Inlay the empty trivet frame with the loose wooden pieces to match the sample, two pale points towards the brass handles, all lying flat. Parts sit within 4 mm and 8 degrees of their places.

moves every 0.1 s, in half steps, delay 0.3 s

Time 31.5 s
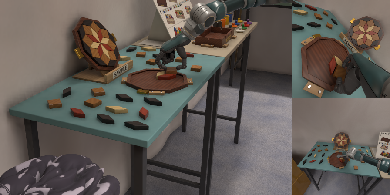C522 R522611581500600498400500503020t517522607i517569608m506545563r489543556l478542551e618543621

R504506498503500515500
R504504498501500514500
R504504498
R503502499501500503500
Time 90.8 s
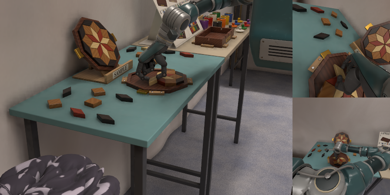C522 R506612562515599499401515502012t518528607i518564609m506545563r490543556l478542551e582544619

R482476476500496500500t499492501i499509499m500498507r500498506l501498505e474484497
R463484455501490503500t499495500m500498508r500498504l500498504
R443492434500486504500m500500506r500497504l501498504
R429492419500482507500m500500504r500498504l501499504
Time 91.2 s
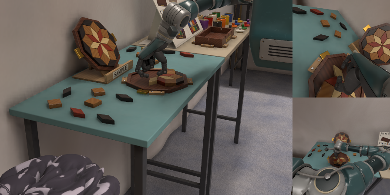C522 R505608562515599499401515502019t517523607i517569609m506544565r490543557l478541551e580542619

R426496413500482507500
R427500411500482507500m500500502l500500503e406506450
R426502413500482507500r500500502
R426504413500480507500
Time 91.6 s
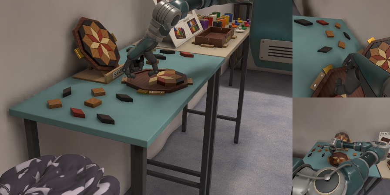C522 R490606545511599501401511489025t516519607i517574608m506543573r490539564l479539558e562544612

R426506413499480506500r500501501
R426506413498482508500r500501501e431508436
R427508415498482508500
R428510416498482508500
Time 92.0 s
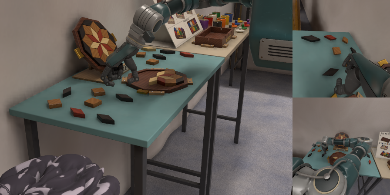C522 R475607527507600502403507475025t516519607i517574608m506543574r490540565l478539559e544546599

R431512420499482506500
R437514429499484506500
R450514443499488506500
R464512458500492504500e477508456
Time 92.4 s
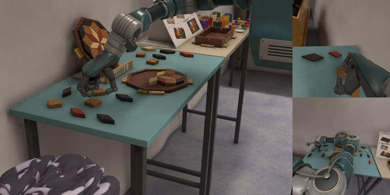C522 R459609510503600501407503463025t516519607i517574608m506543574r490540566l478539559e531548584

R483506478500496504500e486502476
R495502493
hold
R503498499500500500500
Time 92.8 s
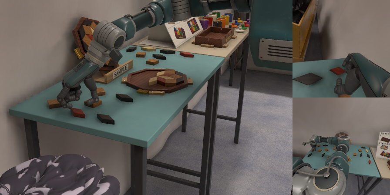C522 R451612501500600501410500457025t516519607i517574608m506543574r490540566l478539559e526550574

hold
hold
R500508500t500502500i500497500
R500516500t500505500i500495500
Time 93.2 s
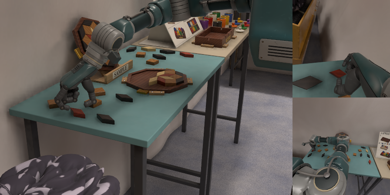C522 R451612500499600501410500456025t516519607i517574608m506543574r490540566l478539559e526550575

R500518500i500495500
R501512498i500495500
Rt501503499i501495500
Ri501495500
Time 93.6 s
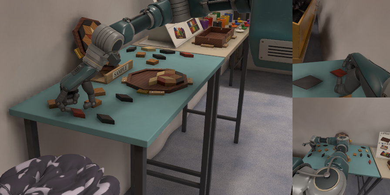C522 R451614501499600501410500456019t516523607i517570608m506543574r490540566l478539559e526552574

Rt501502500i501495500
Rt500503500i500495500
Rt500503500i500495500
Rt500501499i500498499
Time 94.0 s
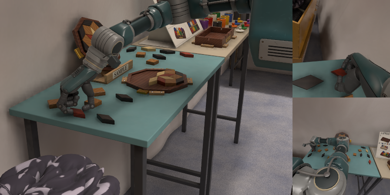C522 R451615501499600500410500456013t517526606i518564608m506543574r490540566l478539559e526552574

Rt500503498i501496497m500500498r500500498l501500498
R501498498t500506497i501494496m500500497r500500497
R501476498m500500497l501501497
R503456502t500505498m500500497r500500497
R517460522500504500500m500500497r500500497l501500498
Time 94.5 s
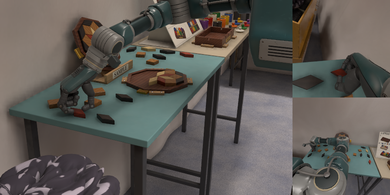C522 R451615501499600501410500456012t517527607i518564608m506543572r490540564l479539558e526552574

R535476544500508500500m500500497l500500498
R550484569500512500500m500500497r500500497l500500498e541488568
R562484585498516499500e557486582
R568488590498516499500m500500497r500501497l500501498e564484581
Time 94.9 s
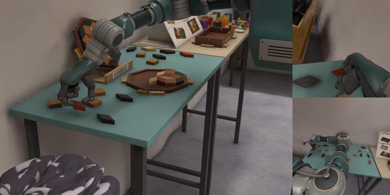C522 R453608504499600501409500458012t518527607i518564608m506543569r490540561l479540556e529549580

R569492591501516498500
R568494590501516498500m500500497r500501498l500501498
R566496589499516497500
R568498590499516497500
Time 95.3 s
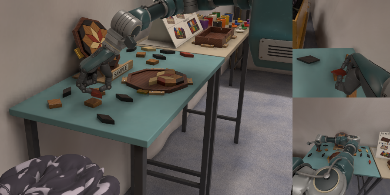C522 R467605524499600500405499470012t518527607i518564608m507544565r490541558l478541553e542546597

R568498590501518498500m500501499r500501499l500501499e593490559
R568498590500516500500e597484552
R568498590500516500500
R568500590499516497500t499505497m500501500r499501499
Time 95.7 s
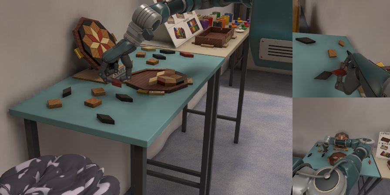C522 R481605544500600499402500482012t518527607i518564608m507544563r490541557l478541551e560545611

R566504589499516497500
R562506585500516500500
R557508577500514500500
R545508561501512498500
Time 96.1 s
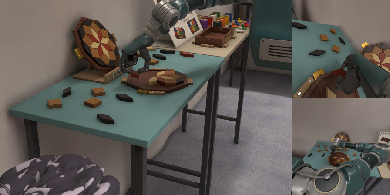C522 R495605564500600499400500493012t517527607i518564608m506545563r490542556l478542551e582543619

R532508544501508498500
R517504522
hold
hold
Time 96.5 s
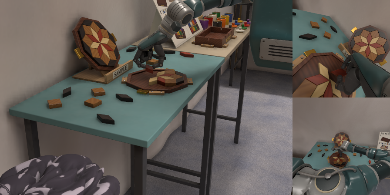C522 R504607578500600499400500502012t517527607i518564608m506545563r489543556l478542551e598542621

hold
R500506496500502500500
R500512493500504500500
R500516493
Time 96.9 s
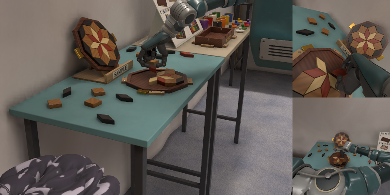C522 R505607579500600499400500502012t517527607i518564608m506545563r489543556l478542551e600542621

R500514496
R505510499
R510506499500500500500
R508506498500500493500e496494500
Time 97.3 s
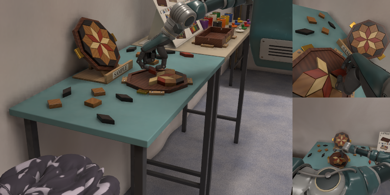C522 R505610578501600499400501504012t517527607i518564608m506545563r489543556l478542551e598544621

R502506497498500483500e478490501
R495506497498500480500
R497504498499500481500
R499500497500500488500
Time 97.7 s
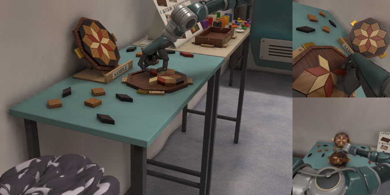C522 R506611578506600498400506504012t517527607i518564608m506545563r489543556l478542551e597543621

hold
R501500498501500498500
hold
hold
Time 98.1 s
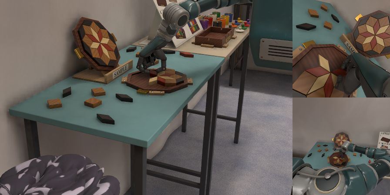C522 R506612578515599497401515504012t517527607i518564608m506545563r489543556l478542551e593542621

R501498498t500504498i501495498
R501496498t500501499i500498499
R502494497t500499500i500501500
R502490497t500498500
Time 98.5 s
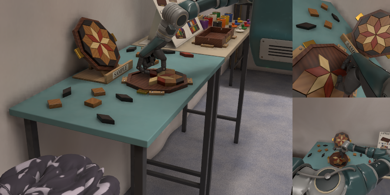C522 R506612578516599498401516504012t517527607i518564608m506545563r489543556l478542551e592542621

R501480498t500497500i500502500
R501472503t499495500i499507500m500499504r500498502l500499501
R500474523501510503500t498491501i498512500m500498507r500498506l501498505
R503482550501518505500t498490501i498512501m500498508r500500505l500499504
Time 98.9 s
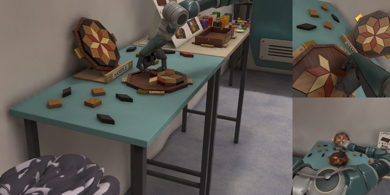C522 R506610578515599498401516504015t517526607i518565608m506545563r489543556l478542551e593542621

R502492580502528508500t499493501i499508501m500500506r500500503l501498504
R503498599503534511500m500500504r500500502l501498503
R504504604505536512500r500500502l501499503e542494499
R504508604506536510500m500500502r500500502l500500503
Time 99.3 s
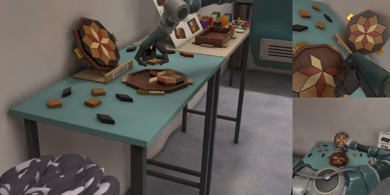C522 R506606591511599497402511519031t515515608i516579609m506543572r490541561l478539556e599540621

R503512599507534508500r500500502l500500502
R503518590507532508500r500500502
R503518571508526507500r500500502
R504516549506518506500
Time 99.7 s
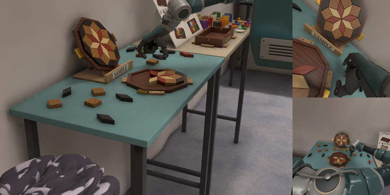C522 R506608610504600497409504541032t515514608i516579609m506543574r490541564l478539559e606540621

R502508524502510504500r500499501
hold
hold
hold
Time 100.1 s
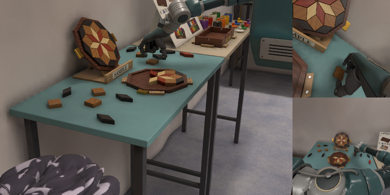C522 R506612622499600500415499553032t515514608i516579609m506543574r490541566l478539559e607541621

R499508497t501505498i501495498
R500516496
R500516496501500498500
R501510498t501505499i501495500
R501504498i500495500
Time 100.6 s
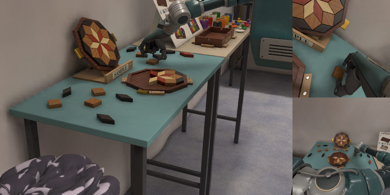C522 R506613622499600500416499554027t516518607i516575608m506543574r490540566l478539559e607542621

Ri500495500
Ri500495500
Rt499497500i500499500
Rt499500500i500498499m500500499r500500499l501501499
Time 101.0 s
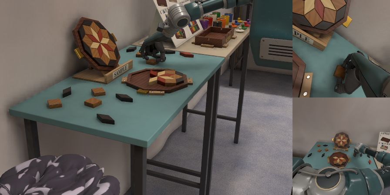C522 R506615622500600501416500554020t517522606i517570608m506543574r490540566l478539559e606542621

Rt500504499i501496498m500500497r500500497l501501498
Rt501507499i501493498l501501497
R501494498m500500497r500500497
R501476498t500506498m500500497r500500497l500500498
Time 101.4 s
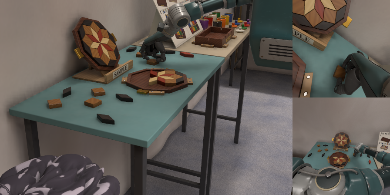C522 R506615622500600501416500554020t517521607i517569607m506543572r490540564l479539558e606542621

R501456494m500500497r500500497l500500498
R502456476499504502500m500500497r500500497l500500498
R505468456500510500500
R508478435500514500500m500500497r500501497l500501498
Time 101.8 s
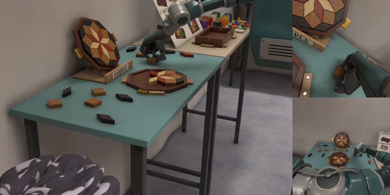C522 R506610622500600501416500554020t517522607i517569608m506544569r490540561l479540555e607541621

R511482418500516500500e483498502
R513490410497516501500m500500497l500501498e474496501
R510494411497516501500e467500501
R510500416498516499500m500501498r500501499l500501499e462512501
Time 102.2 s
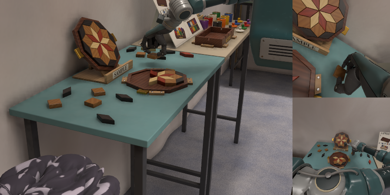C522 R508605610499600500421499561020t517522607i517569608m507544566r490541558l478541553e606541621

R510506423498516499500e459516499
R509510438500512500500e462510498
R507512456500508500500m500501499r500501499l500500499e471510497
R503508474
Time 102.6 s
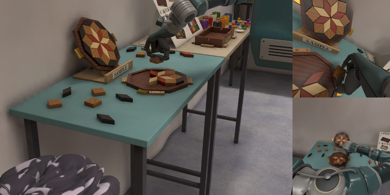C522 R510605593499600499429500570020t517522607i517569608m507544563r490541557l478542551e598542621

hold
hold
R501498498
R501500498
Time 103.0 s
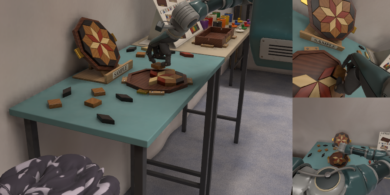C522 R511607587498600498431500573020t517522607i517569608m506545562r490542556l478542551e593544621

R501512498
R501522498
R499520495
R498510492
R499506495496500495500
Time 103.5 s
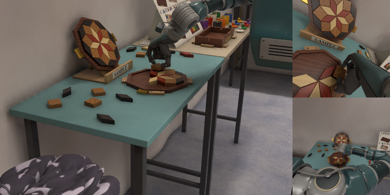C522 R511609587498600498431500573020t517522607i517569608m506545562r490542556l478542551e593545621

R499504497492500490500
R498504499490500489500
R498504499489500491500t498505498r500501500
hold
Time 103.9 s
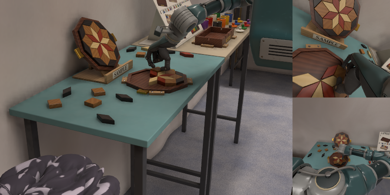C522 R510611586502600495431505572020t517522607i517569608m506545562r490542556l478542551e592545621

hold
hold
hold
hold
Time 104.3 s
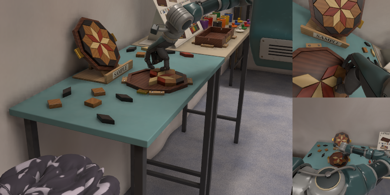C522 R510612586506599490432511572020t516522607i517569608m506545562r490543556l478542551e592545621

R502500497
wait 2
Rt500504498i501494497
R501496498t500501499i500498499
R501494498t500499500i500501500
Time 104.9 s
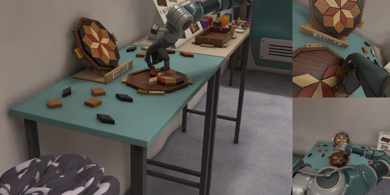C522 R510612586506599491432511572020t516522607i517569608m506545562r490543556l478542551e592545621

R501490498t500498500
R502482497t500497500i500502500
R500472500t500497500i500505500m500499504r500499502l500499501
R499476522500506500500t500499500m500499506r500500504l501498505
R495484548502510501500m500500506r500499504l501499504
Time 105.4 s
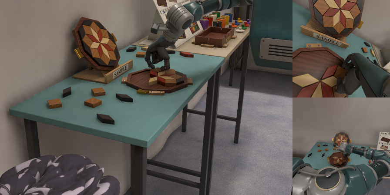C522 R510611586506599491432511572022t516521607i517570608m506545562r490543556l478542551e592544621

R494492573502516501500t500501499i499500499m500500506r500498506l500500504
R492492588503520502500m500499505r500498505l500499504e526486503
R494494598505522503500m500499504r499500503l501499504
R494496598505522503500r500500502
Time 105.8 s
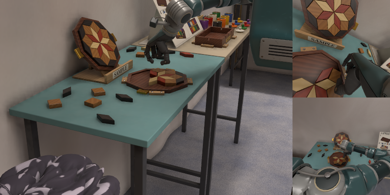C522 R509607596505599491437510577025t516519607i517575608m506545569r490542561l478540555e596543621

R494500598504522500500m500500502r500500502l501500502
R492502597504520500500l500500501
R491502594506520501500
R493502595506522501500
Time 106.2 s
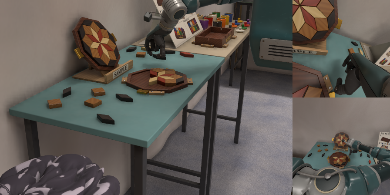C522 R508606614503600493448508585024t516520606i516574607m506544573r490541565l479539559e599541621

R493504595505522503500t501500500e484498500
R493504595505522503500
R493504595506520501500
R491508594506520501500
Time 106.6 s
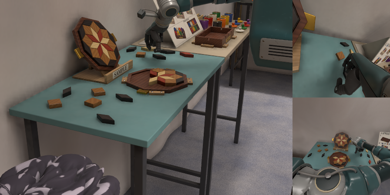C522 R505607638501600495463505593024t516520606i516574607m506544575r490541566l479539560e597542621

R493512591506520501500
R495512580504518500500
R495510564504514500500
R496508546504510500500
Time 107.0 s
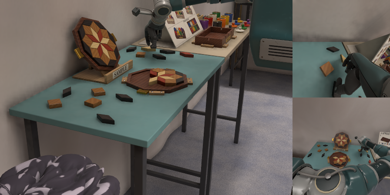C522 R503609656500600498476502597024t517520606i516574607m506544575r490541566l479539560e591543621

R499504522
R500500504502502501500
hold
hold
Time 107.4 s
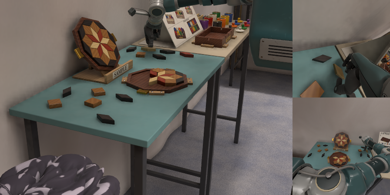C522 R502612669500600500485500599024t517520606i516574607m506544575r490541566l479539560e585545620

R502508497500502500500t500504500i500495500
R502516497
R501516498i500495500e489502498
R501508498t500503500i500495500
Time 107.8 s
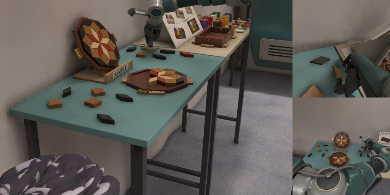C522 R502612669500600500486500599023t517520606i516573607m506544575r490541566l479539560e585545620

R499502497i500495500
R500500496t501502500i501495500
Rt501503500i501495500
Rt501503500i501495500
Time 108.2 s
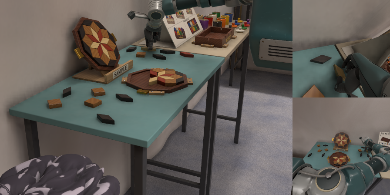C522 R502615669500600500486500599015t517525606i517566608m506544575r490541566l479539560e584545619

Rt500501500i499500500
Rt500502499i500498499m500500499
Rt500504498i501495497m500500497r500500497l500500498
R502494497t500505498i501493497l501500497
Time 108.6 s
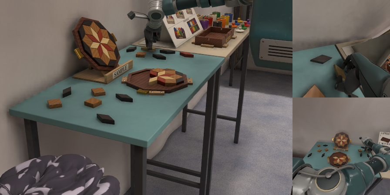C522 R502615669500600500486500599012t518526607i518564608m506544575r490541566l479539560e584545619

R502476497m500500497r500500497
R500456493m500500497r500500497l501501497
R500460472500502500500m500500497r500500497
R501474447m500500497r500500497l500500498
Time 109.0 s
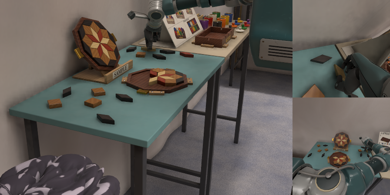C522 R502612669500600500486500599012t518527607i518564608m507544571r490541563l479539557e584545620

R500486421500504500500m500500497r500500497l500500498
R498486404500506500500
R499488395500506500500m500500497r500501497l500501498e504494500
R499490395500504500500e496492500
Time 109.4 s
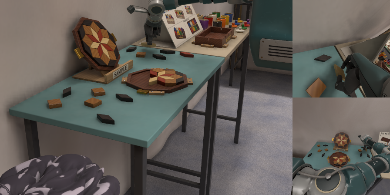C522 R502607657499600500488500599012t518527607i518564608m507544567r490541559l479540554e587543620

R499492395500504500500m500500497l500501498
R497494394498506499500m500501498r499501499
R497496394497506501500
R499498395497506501500
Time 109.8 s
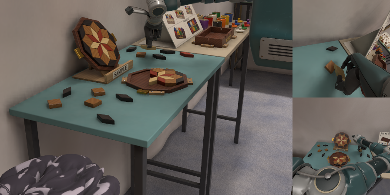C522 R502605638499600501491499600012t518527607i518564608m507544564r490541557l479541552e587542620

R499498395e463502492
R499498395500504500500
R499498395500506500500
R499500395498506499500
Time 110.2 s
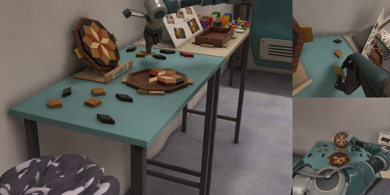C522 R501605616498600500495500600012t518527607i518564608m507545563r490542556l478541551e582543619

R499502395498504499500
R498504397500504500500e438502475
R499506402500506500500e435486473
R499506411e436474472
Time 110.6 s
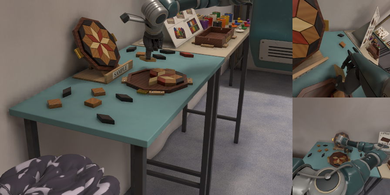C522 R501605592498600500499500600012t518527607i518564608m507545563r490542556l478541551e571546616

R500508428500504500500e444478472
R501506447e459480479
R501504470e478490487
Re493494496
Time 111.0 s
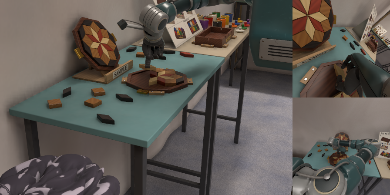C522 R501606577497600500502500600012t518527607i518564608m507545563r490542556l478541551e558542610

Rt498504497r500501499l500501500
hold
R501500498
R501512498498500499500
